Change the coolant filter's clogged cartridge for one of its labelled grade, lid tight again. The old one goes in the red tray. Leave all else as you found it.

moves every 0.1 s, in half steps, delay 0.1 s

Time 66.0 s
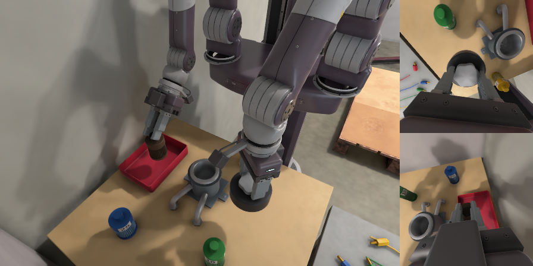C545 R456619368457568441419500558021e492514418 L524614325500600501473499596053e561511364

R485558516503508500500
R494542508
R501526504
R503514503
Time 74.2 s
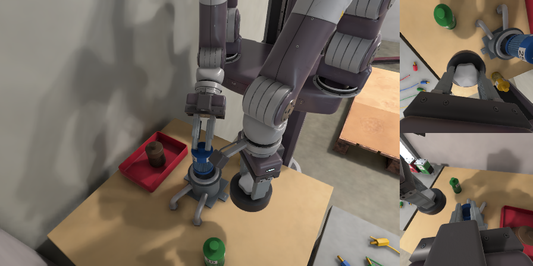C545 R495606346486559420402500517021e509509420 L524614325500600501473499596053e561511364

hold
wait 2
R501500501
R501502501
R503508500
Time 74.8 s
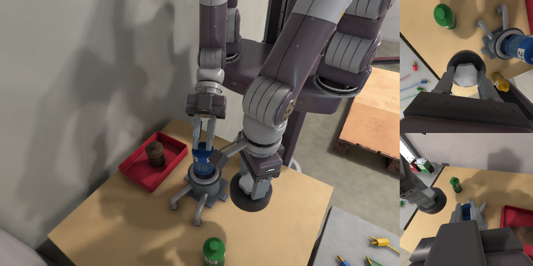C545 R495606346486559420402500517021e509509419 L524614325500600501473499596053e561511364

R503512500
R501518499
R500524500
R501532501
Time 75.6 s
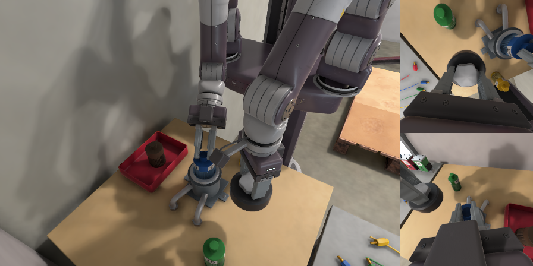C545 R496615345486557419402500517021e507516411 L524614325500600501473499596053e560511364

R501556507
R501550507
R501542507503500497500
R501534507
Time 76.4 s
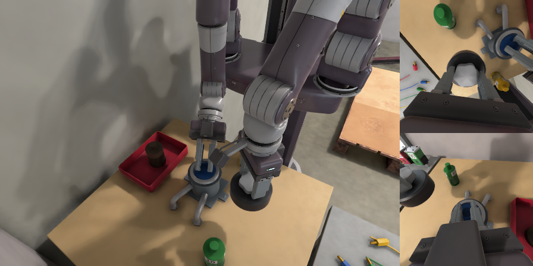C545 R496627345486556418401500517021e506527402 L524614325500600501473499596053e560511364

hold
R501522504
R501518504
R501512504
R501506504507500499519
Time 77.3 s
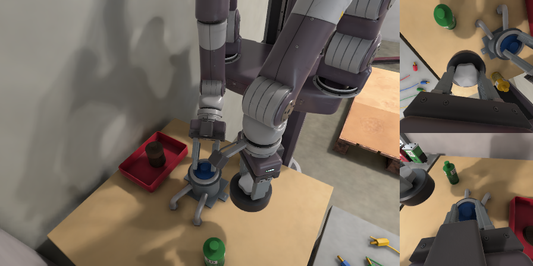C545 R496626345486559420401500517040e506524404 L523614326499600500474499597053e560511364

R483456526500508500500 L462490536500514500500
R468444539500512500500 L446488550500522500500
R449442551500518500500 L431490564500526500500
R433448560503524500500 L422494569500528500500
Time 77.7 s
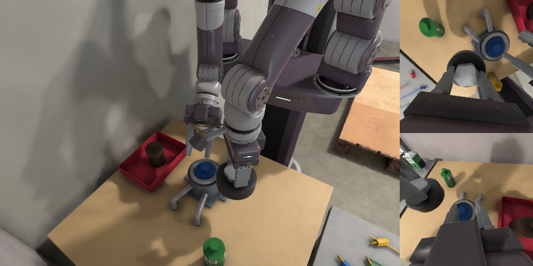C545 R490617351481559421403500523040e506517412 L515612333500600500486500599053e557511368

R418460564503528500500e480458544 L425508566500526500500e476510516
R411474568503532500500e478470533 L437520556501522501500e461522519
R409486569504536502500e480482531 L455532540501516501500e465524512
R413492571504536502500e481490530 L474536525501510501500e473524505
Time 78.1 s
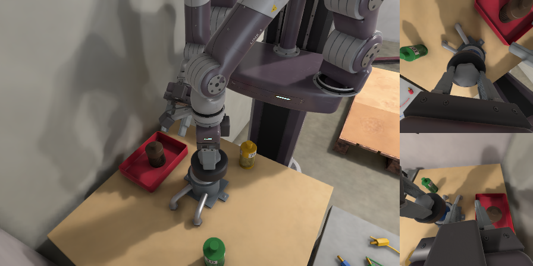C545 R473609366465560428410500543040e502508423 L500615346500600500504500600053e549514373

R428494561501530501500 L489532512e482518500
R443496547501524501500 L498526504e487514498
R466498530501516501500 L501518501e493510498
R483498517501510501500 L503510500e494506500
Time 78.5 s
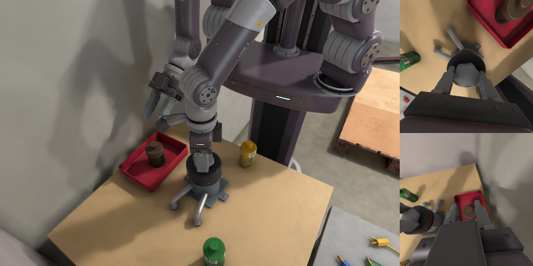C545 R458609378452561438420499560040e497507428 L497622348500600501507499600054e544519373

L501506501e496504501
Le497504500
R500500500
hold
hold
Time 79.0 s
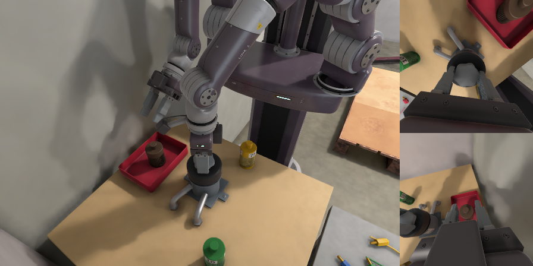C545 R457608378450561439422498562040e497507428 L497622348500600500507500600053e544520373

L501506501499518501500
L500506503499540501500
L500506503497572500500
L500506503497598500500
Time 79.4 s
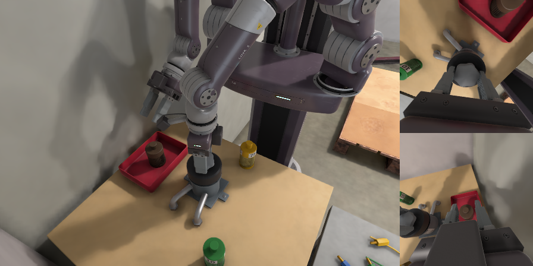C545 R457609378450561439422498562040e497507428 L497622348500600501527499596053e544520373

L501506501499610501500
L501506501497612503500
L500506503497612503500
L500506503497614503500
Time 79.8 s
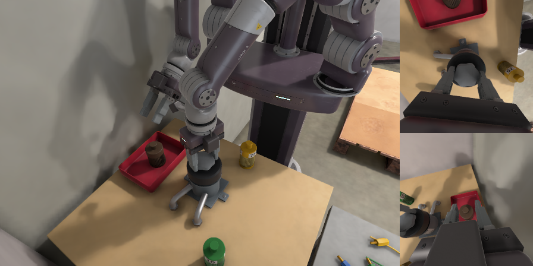C545 R457609378450561439422498562040e497507428 L497622348501600501593499538053e543520372

L500508503497614503500
L500508503498612504500
L500508503498612504500
L500508503498612504500
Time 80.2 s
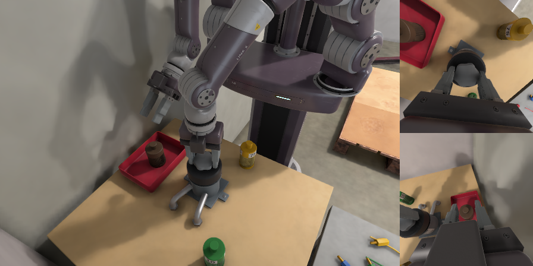C545 R457608378450561439422498562040e497507428 L497622348502600500594499466053e543520373

L500508503498614504500
L500508503500614503500
L500508503500612503500
L500508503500612503500
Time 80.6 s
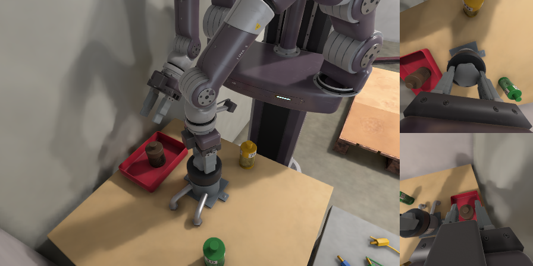C545 R457608378450561439422498562040e497507428 L497623348501600500537499407053e543520373

L500508503500614503500
L500508503500612503500
L500508503500612503500
L500508503500612503500
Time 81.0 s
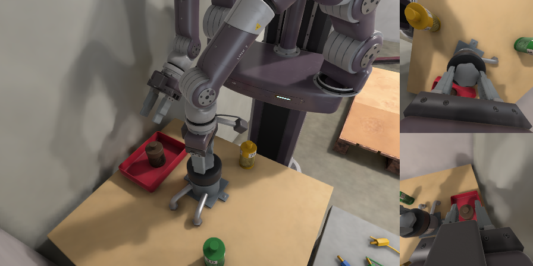C545 R457608378450561439422498562040e497507428 L497623348501600500456500410053e543520373

L500506503500612503500
L500506503500614503500
L500504503500614503500
L500502503500612503500
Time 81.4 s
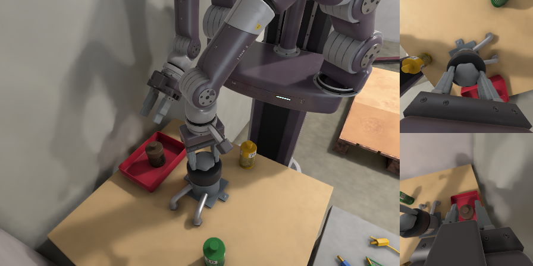C545 R457608378450561439422498562040e497507428 L497623348501600500404501472053e543520373

L500502503500612503500
L500500503500608503500
L500498503500584503500
L500498503500554503517
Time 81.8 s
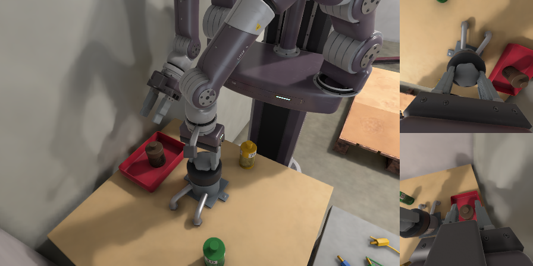C545 R457609378450561439422498562040e497507429 L497623348501600500413501550053e543520373

hold
L501498501500496503500
L503498500500456500500
L503498500500422500500
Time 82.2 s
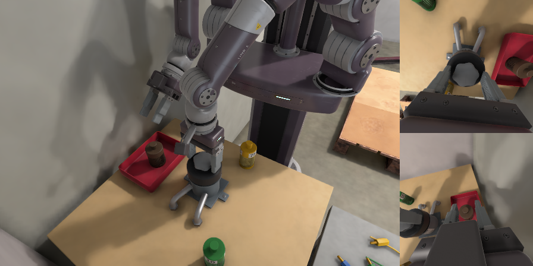C545 R457608378450561439422498562040e497507429 L497623348500600500414500552070e544520373

L501498501501400501500
L501498501501392501500
L503498500501388499500
L503500500501388499500
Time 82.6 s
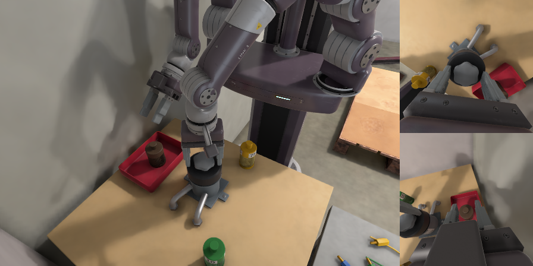C545 R457609378450561439422498562040e497507429 L497622348500600500403500476070e544520373

L501500501501388501500
L501498501501388501500
L501498501501388499500
L503498500501388499500
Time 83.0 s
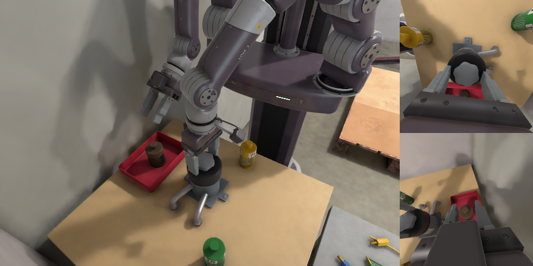C545 R457609378450561439422498562040e497507429 L497623348500600500444500417070e544520373

L503498500500388500500
L501498501500388500500
L501498501501390501500
L501498501501388501500
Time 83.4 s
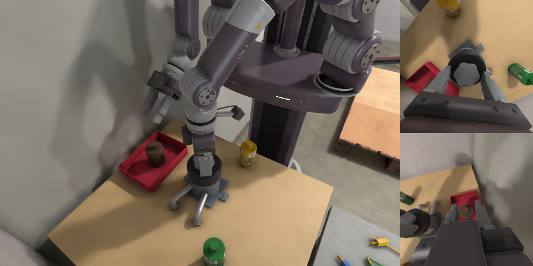C545 R457609378450561439422498562040e497507429 L497623348500600500524500403070e544520373

L503500500503388500500
L503500500503388500500
L501498501500388500500
L501498501500388500500
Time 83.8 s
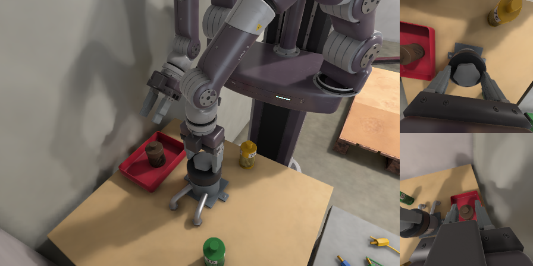C545 R457609378450561439422498562040e497507428 L497623348500600500588500453070e544520373

L501498501501388501500
L503498500501388501500
L503498500503388500500
L501498501503388500500
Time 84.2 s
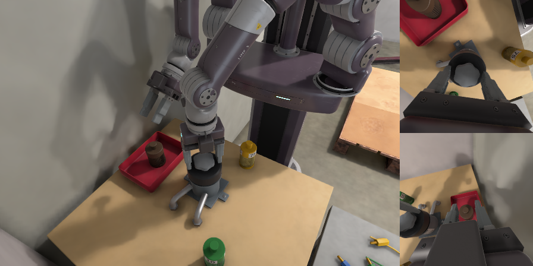C545 R457609378450561439422498562040e497507428 L497623348500600500594500534070e544520373

L501498501500388500500
L501498501500388500500
L501498501500394500500
L503498500500408500500
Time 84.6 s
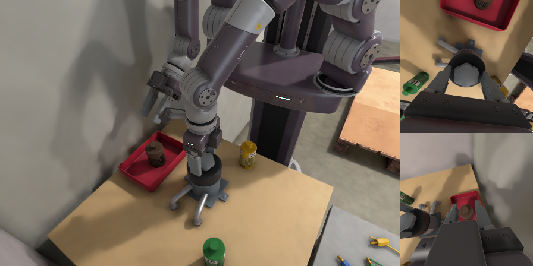C545 R457609378450561439422498562040e497507429 L497623348500600500539500592070e544520373

L503498500500444500500
L503498500500480500500
hold
hold
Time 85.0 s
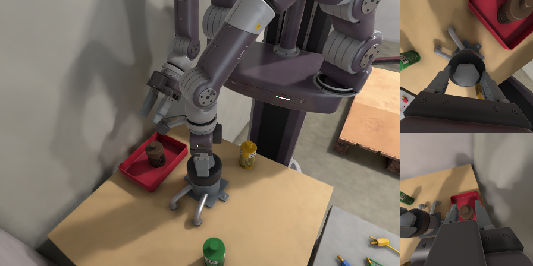C545 R457609378450561439422498562040e497507429 L497623348500600500505500600070e544520373

hold
hold
L503500500
L504500499
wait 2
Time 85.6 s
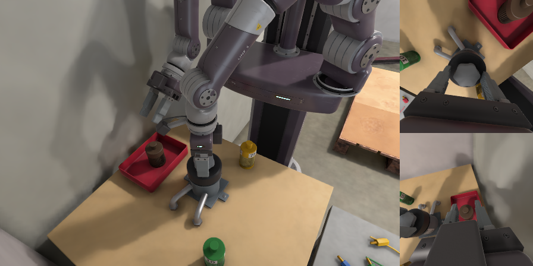C545 R457609378450561439422498562040e497507429 L497623348500600500506500600070e544520373

hold
L501498501501504501460
L501498501501510501460
L503498500500522500460
L503498500499538501490
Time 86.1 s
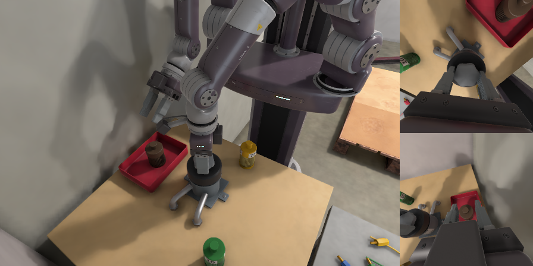C545 R457609378450561439422498562040e497507428 L497623348500600501514500599053e544520373

L503498500497568500490
L503498500497596500490
L503498500497610500500
L503498500496612501500
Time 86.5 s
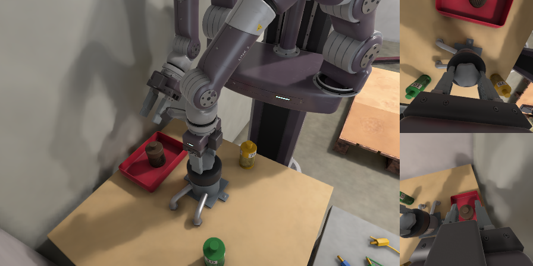C545 R457609378450561439422498562040e497507429 L497623348500600501563499578053e544520373

L503498500497612503500
L503498500497612503500
L503498500497612503500
L503498500497612503500
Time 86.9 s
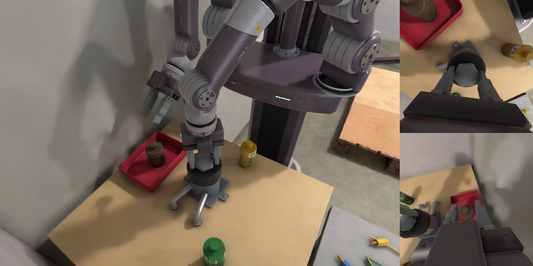C545 R457609378450561439422498562040e497507429 L497623348501600501600499505053e543520372

L503498500498612504500
L503500500498612504500
L503500500498612504500
L503500500500610506500
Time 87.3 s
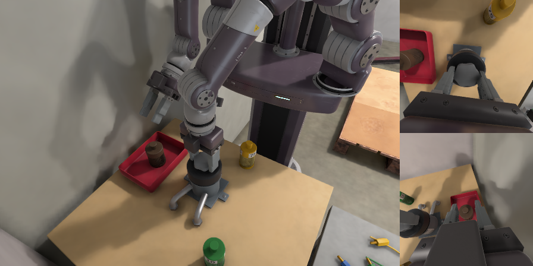C545 R457609379450561439422498562040e497507429 L497623348502600500571499429053e543520373

L503500500500612506500
L503500500500612506500
L503500500501612504500
L503500500501612504500
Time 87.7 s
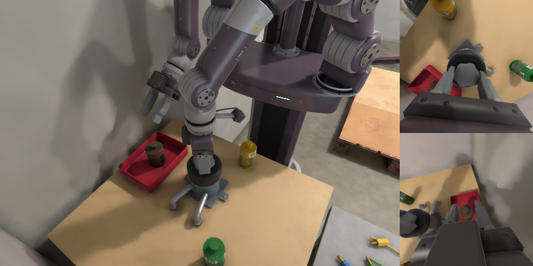C545 R457609379450561439422498562040e497507429 L497623348501600499495499400053e543520373

L503500500500612503500
L503500500501612501500
L504500499501610501500
L504500499501612501500
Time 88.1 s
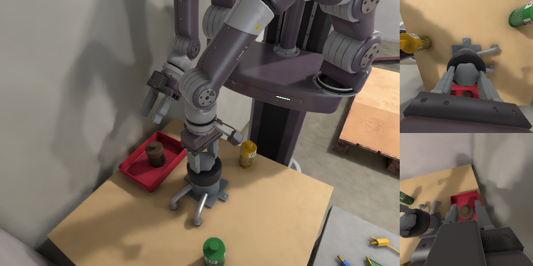C545 R457609378450561439422498562040e497507428 L497623348501600499423500437053e543520373

L504500499501612501500
L503500500501612501500
L503500500500612500500
L503500500500606500500
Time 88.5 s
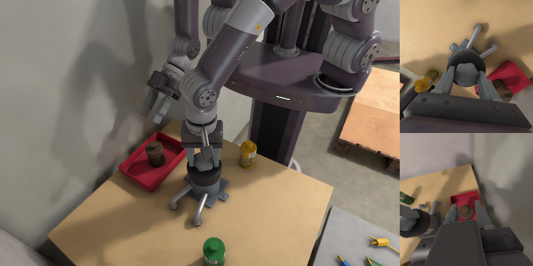C545 R457609378450561439422498562040e497507428 L497623348500600500401500515053e544520373

L503500500500582500500
L503500500499552501517
hold
L503498500500494500500
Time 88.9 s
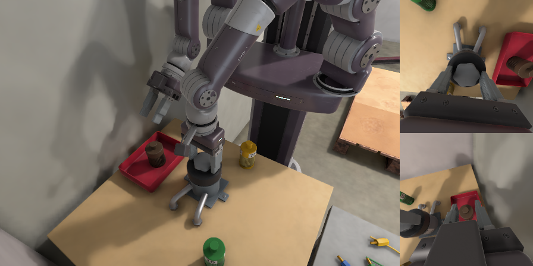C545 R457609378450561439422498562040e497507428 L497623348500600500423500563070e544520373

L503498500501456501500
L501498501501420501500
L501498501500400500500
L501498501501392499500
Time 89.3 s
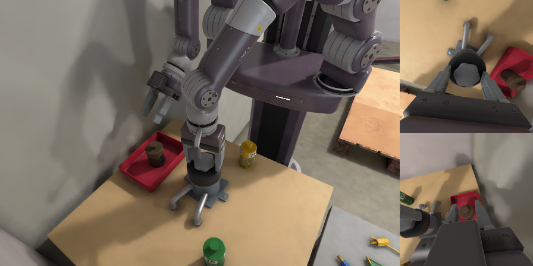C545 R457609378450561439422498562040e497507428 L498623348500600500404500527070e544520373

L503498500503388500500
L501498499500388500500
L501498501500388500500
L501498501500388500500
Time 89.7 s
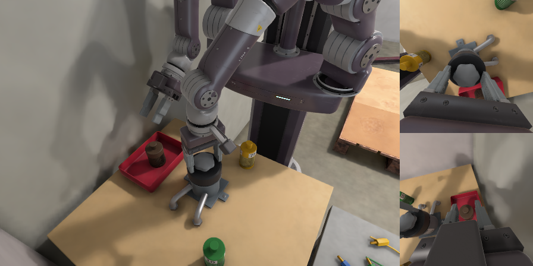C545 R457609378450561439422498562040e497507428 L497623348500600500415500448070e544520373

L501498501503388500500
L501500501503390500500
L503500500500388500500
L503498500500388500500
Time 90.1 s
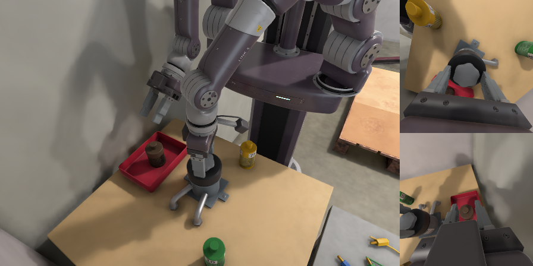C545 R457609378450561439422498562040e497507428 L497624348500600500492500400070e544520373

L501496501501388501500
L501498501503388500500
L503500500503388500500
L503498500501388499500
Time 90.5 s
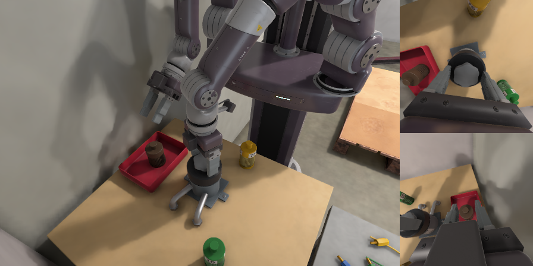C545 R457609378450561439422498562040e497507429 L497623348500600500561500421070e544520373

L501498501500388500500
L501498501500388500500
L501498501501388501500
L501498501501388501500
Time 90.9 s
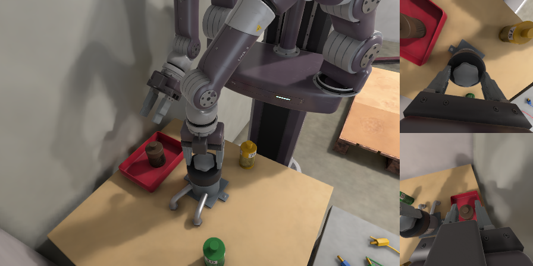C545 R457609378450561439422498562040e497507429 L497623348500600500600500492070e544520373

L503498500501388501500
L503498500501388499500
L501498501501388499500
L501498501500390500500
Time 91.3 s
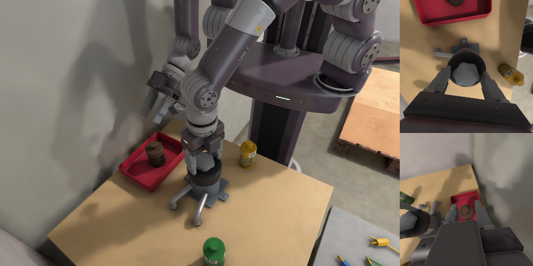C545 R457609378450561439422498562040e497507428 L498623348500600500572500569070e544520373

L501498501501396501500
L501498501501408501500
L503498500500444500500
L503498500500480500500
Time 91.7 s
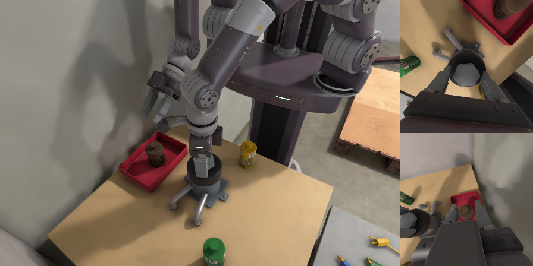C545 R457609378450561439422498562040e497507429 L497623348500600500509500600070e544520373

hold
hold
L501498501500504500460
L501498501500514500460
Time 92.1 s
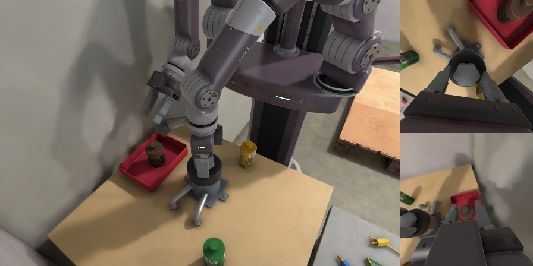C545 R457609378450561439422498562040e497507429 L498623348500600500506500600070e544520373

L503498500499546501460
L503498500497578500490
L503500500497600500490
L503500500496608501490
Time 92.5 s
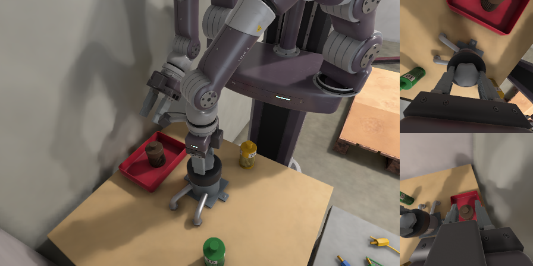C545 R457609378450561439422498562040e497507429 L497623348500600501554499584054e544520372

L503500500497612503500
L503500500497612503500
L503500500497612503500
L503500500497612503500
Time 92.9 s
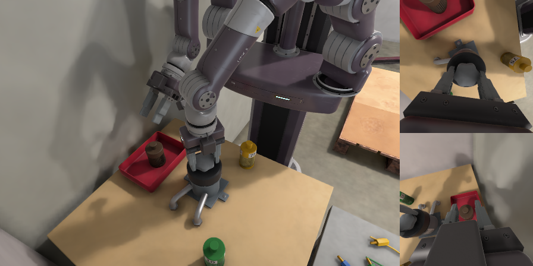C545 R457609378450561439422498562040e497507429 L497623348501600501596499526054e543521372

L503500500497612503500
L503500500498612504500
L503500500498612504500
L503500500498612504500
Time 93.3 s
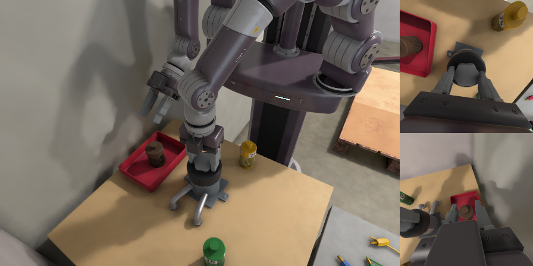C545 R457609379450561439422498562040e497507429 L497623348502600501584499446054e543521372

L503500500500612506500
L503500500500612506500
L504500502501612504500
L504500502501612504500
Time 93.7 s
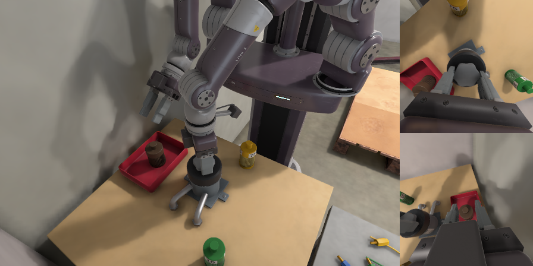C545 R457609379450561439422498562040e497507429 L497624348501600499517499401054e543521373

L504500499501614501500
L504500499501612501500
L504500499500610500500
L504500499500610500500
